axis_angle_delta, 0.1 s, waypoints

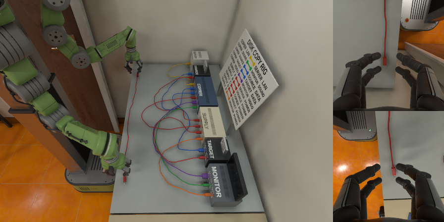R 333 -357 866, 2 4 -100, 100 -1 2, 34, tips 18 -25 147, 18 25 147, -18 25 147, -18 -25 147. L 333 340 867, 1 -3 -100, -100 -1 -1, 34, tips 18 25 146, 18 -25 147, -18 -25 147, -18 25 146. Base. Camera 522 -679 1677, 2 63 -77, 100 -1 2

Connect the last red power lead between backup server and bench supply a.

right position: 1.4 0.0 -0.6; rotation: 0.00 1.00 0.09 0.7; gripper: 3.4; thumb: 0.0 0.0 0.0; index: 0.0 0.0 0.0; middle: 0.0 0.0 0.0; ring: 0.0 0.0 0.0
left position: 1.4 0.0 -0.4; rotation: 0.51 0.85 -0.13 0.6; gripper: 3.3; thumb: 0.0 0.0 0.0; index: 0.0 0.0 0.0; middle: 0.0 0.0 0.0; ring: 0.0 -0.1 0.0
base: 0.2 -0.1 0.0
